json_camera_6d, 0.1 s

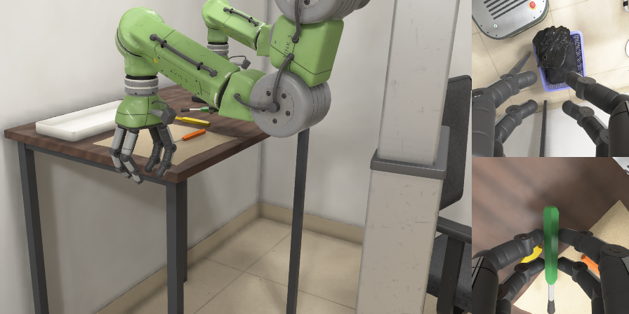R -52 -140 1570, -2 94 33, 14 33 -93, 11, tips 18 -13 146, 18 15 146, -18 14 146, -18 -13 146. L -172 26 1047, -3 95 32, -74 20 -64, 28, tips 18 22 147, 18 -22 147, -18 -22 147, -18 22 147. Base. Camera 441, 3 -95 -32
{"right": {"position": [-0.052, -0.140, 1.570], "rotation": [0.990, -0.029, 0.141, 0.143, 0.328, -0.934], "gripper": 0.011, "thumb": [0.018, -0.013, 0.146], "index": [0.018, 0.015, 0.146], "middle": [-0.018, 0.014, 0.146], "ring": [-0.018, -0.013, 0.146]}, "left": {"position": [-0.172, 0.026, 1.047], "rotation": [0.672, 0.257, -0.694, -0.740, 0.197, -0.644], "gripper": 0.028, "thumb": [0.018, 0.022, 0.147], "index": [0.018, -0.022, 0.147], "middle": [-0.018, -0.022, 0.147], "ring": [-0.018, 0.022, 0.147]}, "base": [0.000, 0.000, 0.000]}

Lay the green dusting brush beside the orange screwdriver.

{"right": {"position": [-0.082, -0.131, 1.545], "rotation": [0.908, -0.113, 0.403, 0.418, 0.308, -0.855], "gripper": 0.000, "thumb": [0.018, 0.000, 0.141], "index": [0.018, -0.005, 0.138], "middle": [-0.018, -0.007, 0.137], "ring": [-0.018, 0.007, 0.137]}, "left": {"position": [-0.173, 0.026, 1.047], "rotation": [0.672, 0.258, -0.694, -0.740, 0.198, -0.643], "gripper": 0.028, "thumb": [0.018, 0.023, 0.147], "index": [0.018, -0.022, 0.146], "middle": [-0.018, -0.022, 0.146], "ring": [-0.018, 0.022, 0.146]}, "base": [0.000, 0.000, 0.000]}
